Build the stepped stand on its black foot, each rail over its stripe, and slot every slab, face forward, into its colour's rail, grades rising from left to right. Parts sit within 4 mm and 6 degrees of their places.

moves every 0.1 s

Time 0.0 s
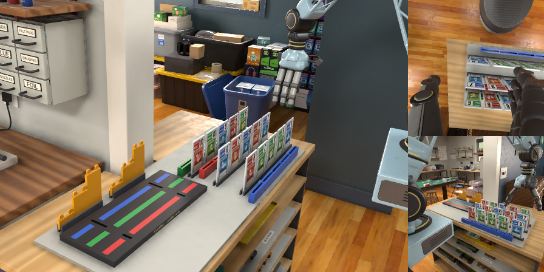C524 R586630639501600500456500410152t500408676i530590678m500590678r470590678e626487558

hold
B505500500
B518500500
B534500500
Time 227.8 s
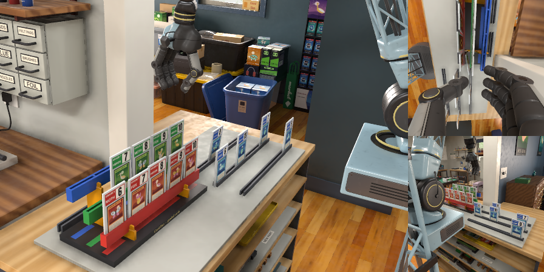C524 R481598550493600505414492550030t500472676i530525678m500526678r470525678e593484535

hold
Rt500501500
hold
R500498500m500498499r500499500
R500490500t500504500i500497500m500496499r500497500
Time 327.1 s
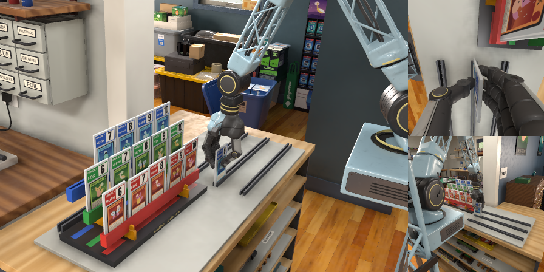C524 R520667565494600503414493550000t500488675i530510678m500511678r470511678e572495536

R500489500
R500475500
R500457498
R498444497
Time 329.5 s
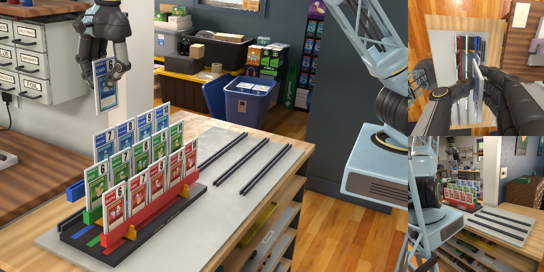C524 R438582494494600506414492551000t500488675i530510677m500511678r470511678e561505503

R462509466500500501500e461539494
R468522475
R479538482
R490554491
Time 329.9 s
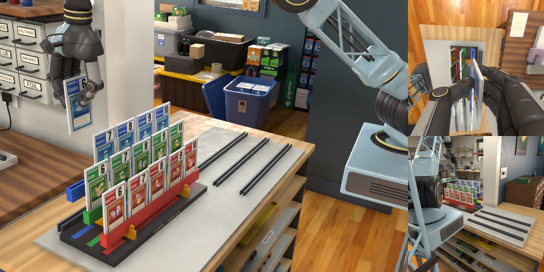C524 R426593484494600506414491551000t500488675i530510677m500511678r470511678e546520499

R498562499
R501563502
R501554501
R500539500
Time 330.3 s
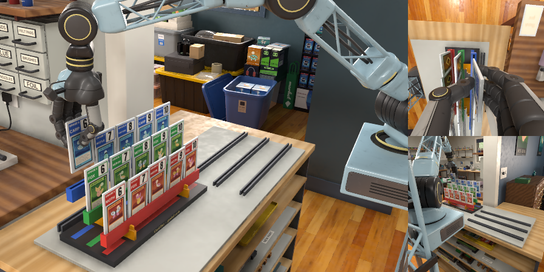C524 R426618484493600506414491551000t500488675i530510677m500511678r470511678e544524498

R500523500
R501513501
R501506501
R500503501
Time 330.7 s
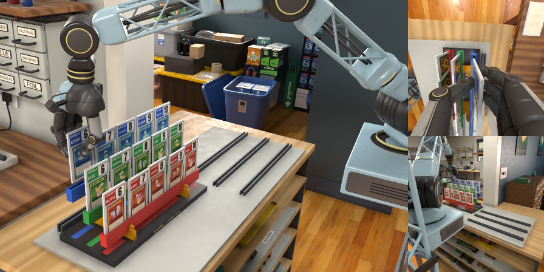C524 R426623484493600506414491551000t500488675i530510677m500511678r470511678e543525498

R500501500
hold
hold
hold
R500500500500500501500
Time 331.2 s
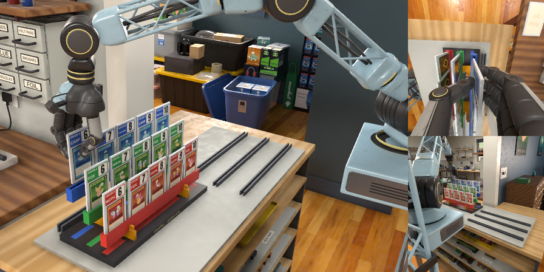C524 R426623484493600506414491551000t500488675i530510677m500511678r470511678e543525498

R500502498501501501500
R500503496501502501500
R500505497501502501500
R500505500
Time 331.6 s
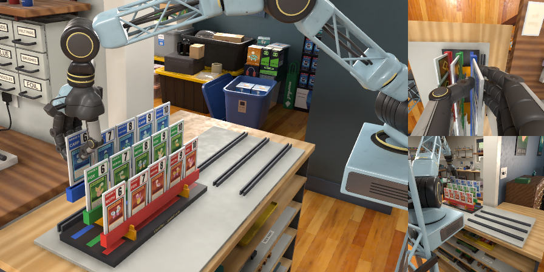C524 R426625482492599507416489553000t500488675i530510677m500511678r470511678e543525496

R500505501
R500505500
R500505500
R500504500
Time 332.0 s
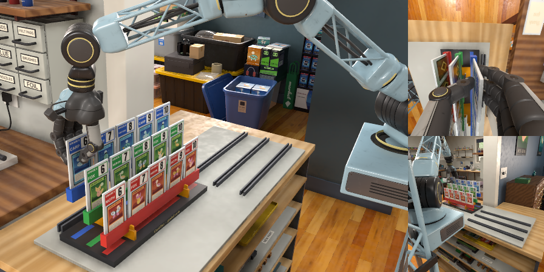C524 R426627483491599507416489553000t500488675i530510677m500511678r470511678e542526496

R500505500
R500505500
R501505500
R501505501
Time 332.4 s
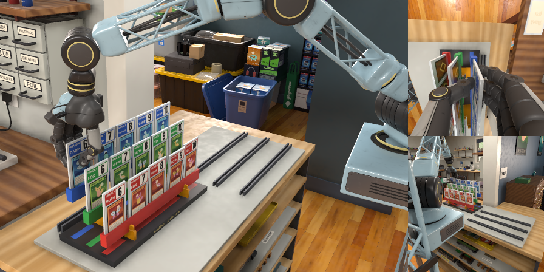C524 R426629483491599507416489553000t500488675i530510677m500511678r470511678e542527496

R500505500
R500505500
R500503500
hold
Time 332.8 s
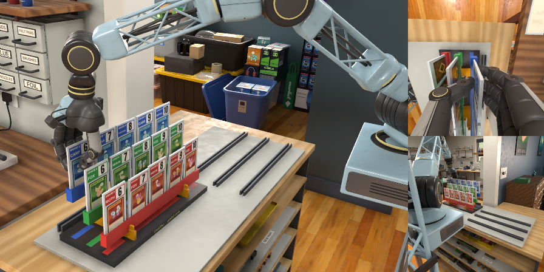C524 R426631483491599507416489553000t500488675i530510677m500511678r470511678e542527496

hold
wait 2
Rt500514494i500492497m500491497r500492497
Rt500500499i500499500m500499500r500499500
Rt500499500i500501500m500501500r500501500
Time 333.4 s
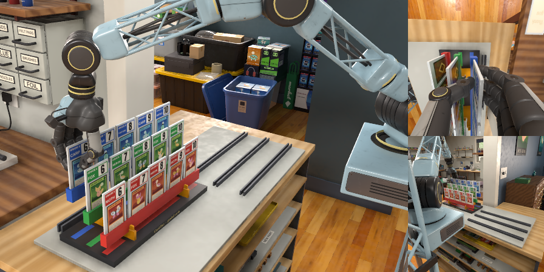C524 R426631483491599507416489553000t500487675i530510678m500511678r470512678e542527496

hold
Rt500500499i500501500m500501500r500501500
Ri500501500m500501500r500501500
Rt500496500i500505500m500505500r500505500
Rt500494500i500506499m500506499
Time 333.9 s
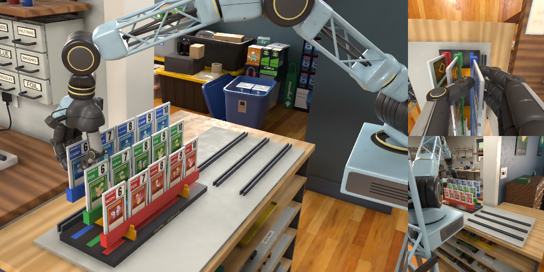C524 R426631483491599507416489553008t500484675i530514678m500515678r470516678e542527496

Ri500504500m500504500
Rt500497501r500501500
hold
hold
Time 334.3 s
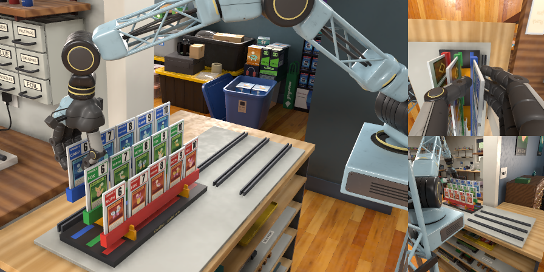C524 R426631483491599507416489553015t500480676i530517678m500518678r470518678e542527496

hold
Rt500501500
hold
hold
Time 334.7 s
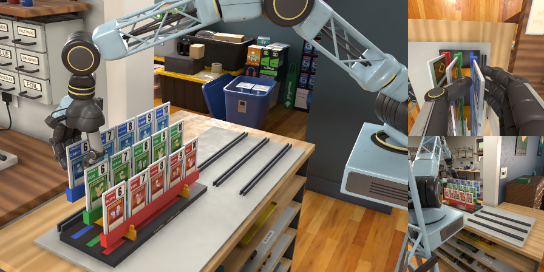C524 R426631483491599507416489553014t500480676i530517678m500518678r470518678e542527496

hold
hold
R501498500
R501489500t500496500i500504500m500503500r500503500
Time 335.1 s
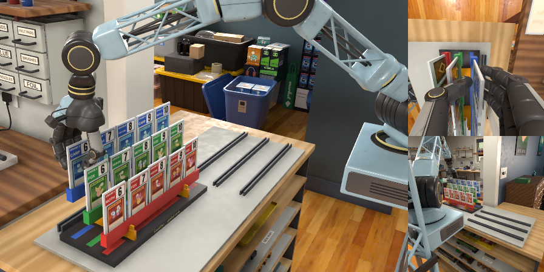C524 R426631483491599507416489553014t500480676i530518678m500518678r470518678e542527496

R500476500t500495500i500505500m500504500r500505500
R500458501
R502446501
R511449502501500501500r500501500
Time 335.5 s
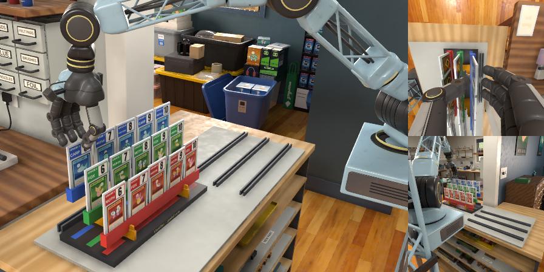C524 R426616483491599507416489553022t500476676i530522678m500522679r470522678e545523497

R521461502502500502500
R530480503503499505500
R535495503504499508500
R538503504505500509500
